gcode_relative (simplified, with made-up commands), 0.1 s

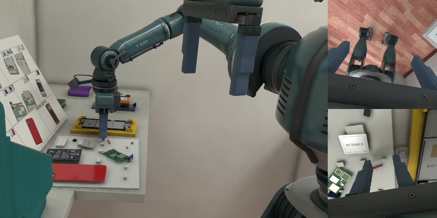R 342 -503 36, 0 0 -100, -26 -96 0, 37. L 353 7 322, 0 0 -100, 0 -100 0, 110. Camera 626 395 421, -44 -84 -31, -89 44 8

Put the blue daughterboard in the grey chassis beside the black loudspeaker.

T1 G91 G1 X-1.8 Y9.3 Z6.1 A0.0 B0.0 C9.2 S36.6
